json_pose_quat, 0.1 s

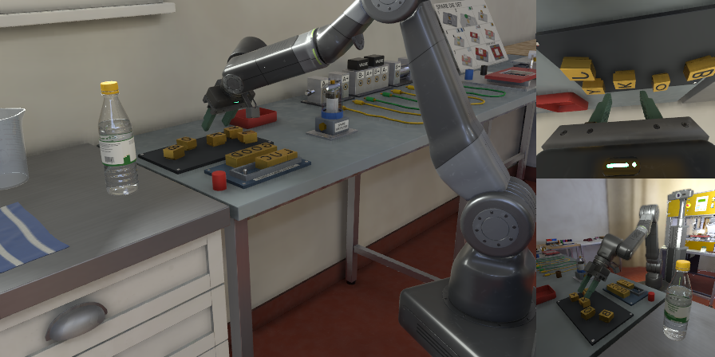R 645 357 924, 61 21 -77, -33 94 0, 50. Base. Camera -614 684 1274, 88 -32 -36, -35 -94 -3
{"arm": {"position": [0.645, 0.357, 0.924], "rotation": [0.337, -0.160, 0.926, 0.057], "gripper": 0.050}, "base": [0.000, 0.000, 0.000]}

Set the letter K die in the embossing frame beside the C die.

{"arm": {"position": [0.647, 0.357, 0.922], "rotation": [0.341, -0.153, 0.926, 0.054]}}
